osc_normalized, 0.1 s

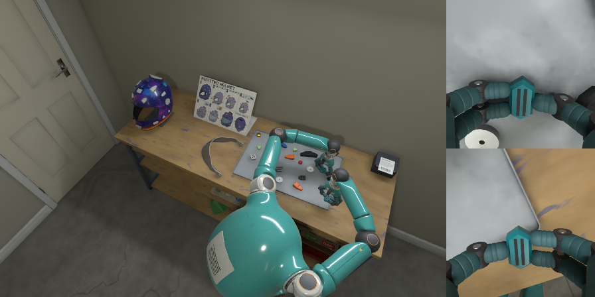R 438 148 875, -1 0 -100, 41 -91 -1, 18, tips 0 -19 129, 12 16 130, -12 16 130. L 540 355 803, -1 0 -100, 25 -97 -1, 18, tips 0 19 129, 12 -17 130, -12 -17 130. Base. Camera -223 -375 2211, 13 60 -79, 96 -27 -5

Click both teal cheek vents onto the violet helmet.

[0.027, -0.033, 0.006, -0.004, -0.006, 0.000, 0.94, 0.000, 0.000, 0.000, 0.000, 0.000, 0.000, 0.000, 0.000, 0.000, -0.015, -0.017, 0.045, -0.012, 0.008, 0.014, 0.95, 0.000, 0.000, 0.000, 0.000, 0.000, 0.000, 0.000, 0.000, 0.000, 0.000, 0.000, 0.000]
